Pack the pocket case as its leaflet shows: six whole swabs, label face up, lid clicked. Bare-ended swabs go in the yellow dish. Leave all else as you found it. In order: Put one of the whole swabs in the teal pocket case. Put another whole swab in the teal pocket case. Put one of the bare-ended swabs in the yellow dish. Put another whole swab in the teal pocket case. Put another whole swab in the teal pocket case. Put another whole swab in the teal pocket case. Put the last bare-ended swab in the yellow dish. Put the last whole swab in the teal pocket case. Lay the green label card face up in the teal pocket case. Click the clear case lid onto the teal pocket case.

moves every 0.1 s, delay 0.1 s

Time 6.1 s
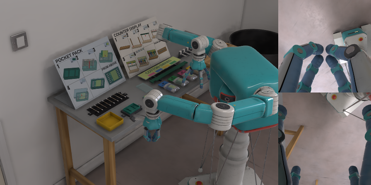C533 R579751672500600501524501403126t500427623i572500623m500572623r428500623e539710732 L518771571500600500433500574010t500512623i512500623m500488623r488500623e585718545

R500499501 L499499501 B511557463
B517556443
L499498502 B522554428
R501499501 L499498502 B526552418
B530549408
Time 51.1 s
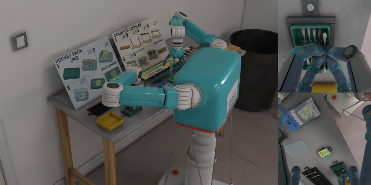C533 R554751708501600500454501411126t500427623i572500623m500572623r428500623e563710778 L496790662500600500600500504007t500510623i510500623m500490623r490500623e473725595

hold
Lt500501500r498500500
Lt500501500
Li501500500m500499500r499500500
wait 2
L501493500
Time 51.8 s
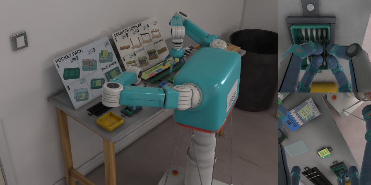C533 R554751708501600500454501411126t500427623i572500623m500572623r428500623e563710778 L496790662500600500600500504013t500513623i513500623m500487623r487500623e473725595

Re500501500 L500488500500499500500e501490500
L498485504500494500500
L494485509500488500500
L488490517500478500500t500499499i499500499m500502499r503500499
L483497524500468499500t500498500i499500500m500502500r502500500
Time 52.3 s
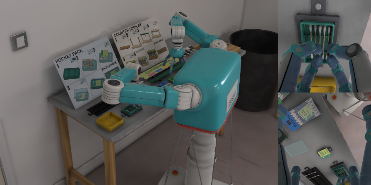C533 R554751708501600500454501411126t500427623i572500623m500572623r428500623e563710778 L493785665500600500599500517014t500513623i513500623m500487623r487500623e473721598

L479501529500460499500t500499500i499500500m500502499r502500499
L477502533500456500500i499500500r501500499
L476503535500454501500i499500501m500500501r500500501
L476503535500453501500t500499500i499500500m500501500r501500500
L477502533501455500500
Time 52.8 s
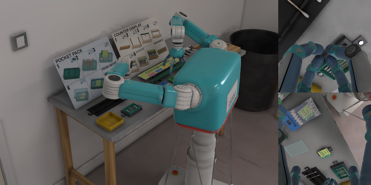C533 R554751708501600500454501411126t500427623i572500623m500572623r428500623e563710778 L482786680500600499564500576010t500512623i512500623m500489622r489500622e473723609

L478501529501459500500t500500501i500500501m500500501r499500500e505502528
L483501524500466500500i500500501r499500500e506500524
L488500518500475500500m500499500
L493499510501486501500
L498501503500495501500
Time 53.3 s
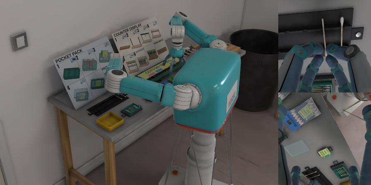C533 R554751708501600500454500411126t500427623i572500623m500572623r428500623e563710778 L472787695501600500500500600011t500512624i512500624m500488624r488500623e476724624

hold
hold
L501498499501500500500
hold
L501499500
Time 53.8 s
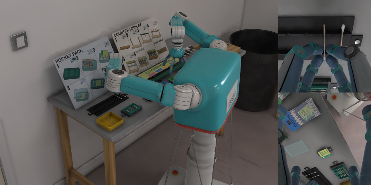C533 R554751708501600500454501411126t500427623i572500623m500572623r428500623e563710778 L471788696500600500496500600011t500512624i512500624m500488623r488500623e476725624

L501502500
L501507500
L500511500
L500513500
L501512500
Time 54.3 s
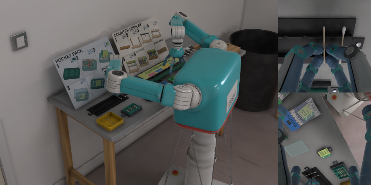C533 R554751708501600500454501411126t500427623i572500623m500572623r428500623e563710778 L471791696500600500496500600011t500512624i512500624m500488623r488500623e476727625

L501509500t500497499i497500499m500503500r503500500
L501504500i496500498m500502499r502500499
hold
Lt500498499r501500499
hold
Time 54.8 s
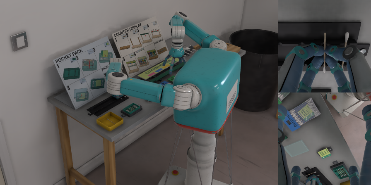C533 R554751708501600500454501411126t500427623i572500623m500572623r428500623e563710778 L471795696500600500496500600007t500510623i509500622m500490622r490500622e476729625

hold
L501491500m500501500
L500484498
L499479492
L499478484
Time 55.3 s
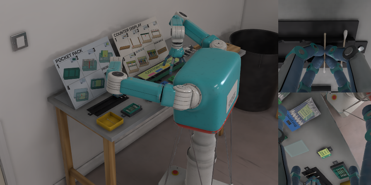C533 R554751708501600500454501411126t500427623i572500623m500572623r428500623e563710778 L471791696500600500496500600007t500510623i509500622m500490622r490500622e476726623

L496484472
L494492460
L493496450
L492497445
L491497441
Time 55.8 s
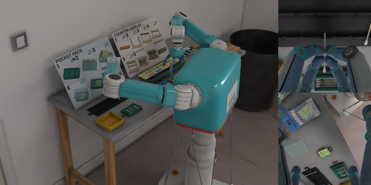C533 R554751708501600500454500411126t500427623i572500623m500572623r428500623e563710778 L468786679500600501496499600007t500510623i509500622m500490622r490500622e473723607

L491497439
L492497441e511491445
L493497445499500500500
L493497452
L494498461
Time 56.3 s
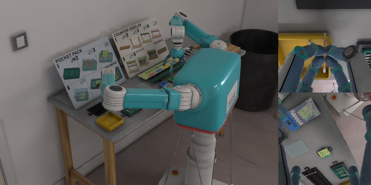C533 R554751708501600500454501411126t500427623i572500623m500572623r428500623e563711778 L464785647500600500496500600007t500510623i509500622m500490622r490500622e477719577

L496498475
L498498486
hold
hold
hold
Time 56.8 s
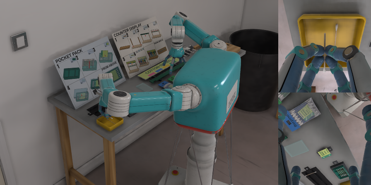C533 R554751708501600500454501411126t500427623i572500623m500572623r428500623e563710778 L461785635500600500496500600007t500510623i509500622m500490622r490500622e482719567

L501504499
L501510499
L501516500
L500518501
L500516500
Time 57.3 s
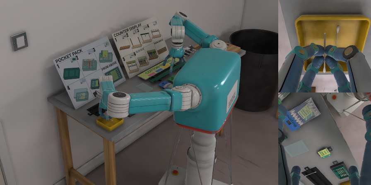C533 R554751708501600500454501411126t500427623i572500623m500572623r428500623e563710778 L462790635501600500496500600007t500510623i509500622m500490622r490500622e481721567

L501512500t500499500i499500500
L501506499
Lt500501500i501500500m500499500r499500500
Lt500502500i502500500m500497500r497500500
Lt500502500
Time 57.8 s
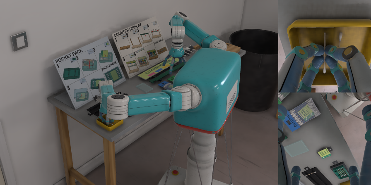C533 R554751708501600500454501411126t500427623i572500623m500572623r428500623e563710778 L462795635500600500496500600007t500510623i510500623m500490622r490500622e480723568

Lm500498500r499500500
Lt500502500i502500500
Lm500500501r500500501
Li502500500m500499501r499500501
hold
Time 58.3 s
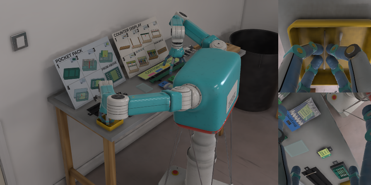C533 R554751708501600500454501411126t500427623i572500623m500572623r428500623e563710778 L462795635500600500496500600013t500513623i513500623m500487623r487500623e480723567

hold
L501489500
L501480501
L502475507
L504475515
L507483527t500498499i498500499m500503499r502500499e492493521
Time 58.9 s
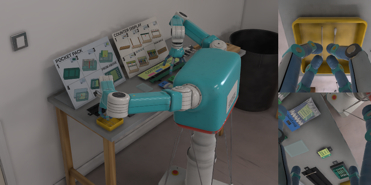C533 R554751708501600500454501411126t500427623i572500623m500572623r428500623e563710778 L462786638500600500496500600013t500513623i513500623m500487623r487500623e480720569

L509493538t500499500i499500500m500502500r501500500e488497532
L511500547t500498499i498500499m500502499r502500499
L513502553
L514501558m500501499r502500499
L515502561i499500500
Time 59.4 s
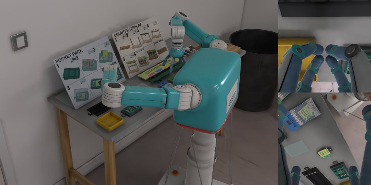C533 R554751708501600500454501411126t500427623i572500623m500572623r428500623e563710778 L468785664500600500496500600009t500511622i512500622m500489622r489500622e474721593

L514502561r501500500
L514502558
L513502553
L511501546
L509500536
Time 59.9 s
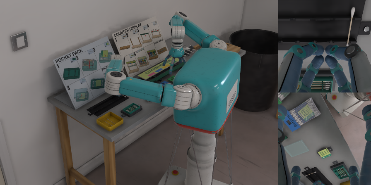C533 R554751708501600500454501411126t500427623i572500623m500572623r428500623e563710778 L474787694500600499496501600009t500511622i511500622m500489622r490500622e476725623

L507500525
L504499513
hold
hold
hold
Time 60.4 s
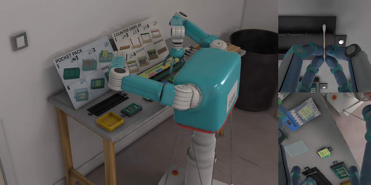C533 R554751708501600500454501411126t500427623i572500623m500572623r428500623e563710778 L476788701500600500496500600009t500511622i511500622m500489622r490500622e478726630

L501503500
L500508500
L500512500
L500513500
L500512500
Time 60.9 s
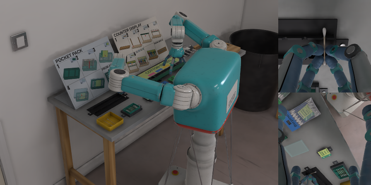C533 R554751708501600500454501411126t500427623i572500623m500572623r428500623e563710778 L476792702500600500496500600009t500511622i511500622m500489622r490500622e478728630

L500509500t500499501i499500501m500501501r501500501
Lt500501500i499500500m500500501r501500500
Lt500501500m500501500
Lt500499500
Lt500499500
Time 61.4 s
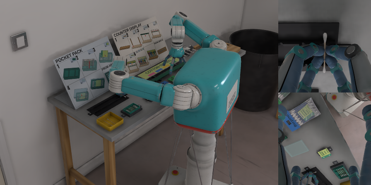C533 R554751708501600500454501411126t500427623i572500623m500572623r428500623e563710778 L476795702500600500496500600009t500512622i509500622m500489623r490500622e478730631

hold
hold
hold
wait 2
L501493500
L501486499500501500500
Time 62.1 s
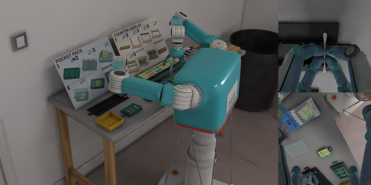C533 R554751708501600500454501411126t500427623i572500623m500572623r428500623e563710778 L476795702500600500496500600008t500511622i509500622m500490622r490500622e478730631

L502480495500506500500
L504480490500513500500i499500500e497487488
L507486483500523500500e495489482
L509492476500532500500e493494477
L511495470500539500500e492496470
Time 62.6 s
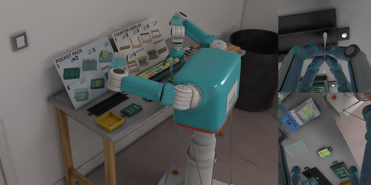C533 R554751708501600500454500411126t500427623i572500623m500572623r428500623e563710778 L478787696500600500522500598008t500511622i510500622m500490622r490500622e476724623

L513496466500544500500
L514496465500547500500
L514496465500547500500
L513497467500545500500
L511497470500541500500
